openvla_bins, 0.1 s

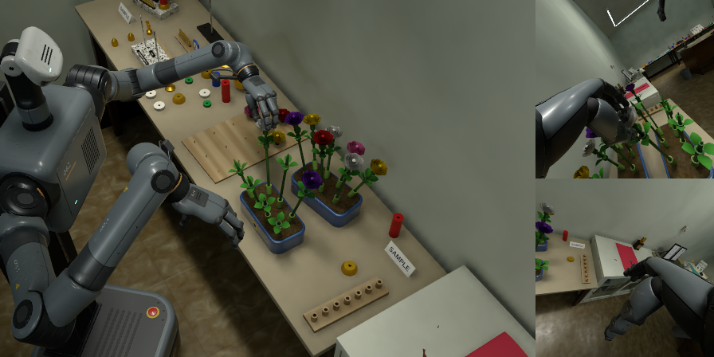R -119 104 1328, -1 65 76, 98 15 -12, 96, tips 17 -13 122, 29 106 123, 6 107 125, -18 107 121. L -10 -158 1810, 21 93 30, -52 -16 84, 44, tips 17 -18 124, 26 -78 125, 6 -79 125, -14 -43 56. Base. Camera 2333, 1 -65 -76

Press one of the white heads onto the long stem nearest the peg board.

128 128 128 128 128 128 255 128 128 128 128 128 128 128 128 128 128 128 128 127 122 126 128 128 128 149 128 134 128 129 124 128 128 124 128 128 130 131 128 128 128
